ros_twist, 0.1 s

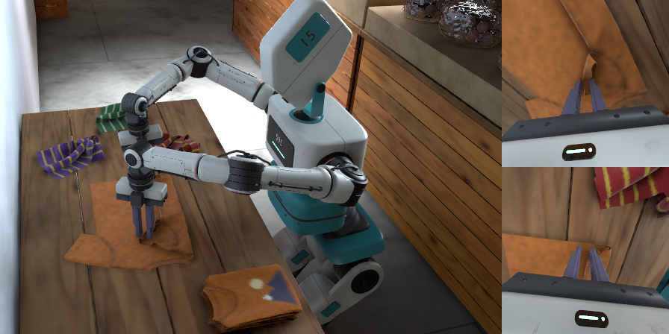R 495 -234 825, -12 1 -99, -99 0 12, 21. L 556 56 824, -1 0 -100, -86 50 1, 21. Base. Camera 729 1347 1864, -29 -79 -53, -95 31 6

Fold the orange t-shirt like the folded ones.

right_twist: {linear: {x: 0.036, y: -0.001, z: 0.013}, angular: {x: 0.01, y: -0.19, z: 0.13}}
right_gripper: {position: 0.024}
left_twist: {linear: {x: 0.034, y: -0.026, z: 0.014}, angular: {x: 0.03, y: -0.04, z: -0.13}}
left_gripper: {position: 0.024}
cmd_vel: {linear: {x: 0.000, y: 0.000}, angular: {z: 0.00}}
